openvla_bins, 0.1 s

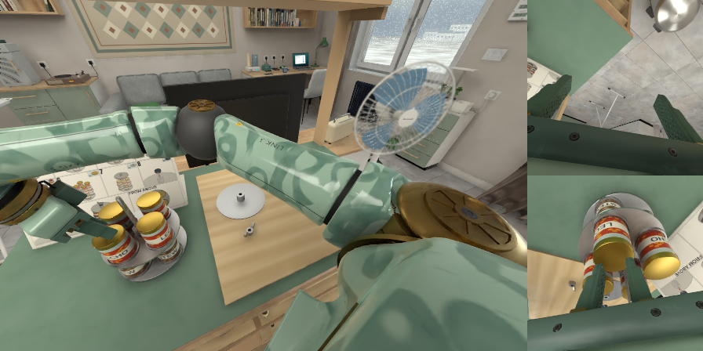R -321 107 358, 16 54 83, -88 -30 37, 28. L -459 217 16, -33 53 78, -61 50 -61, 110. Base. Head -52 39. Camera 488, 0 -78 -63

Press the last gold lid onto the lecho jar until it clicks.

128 129 130 128 128 128 65 128 128 128 128 128 128 255 128 128 128 128 128
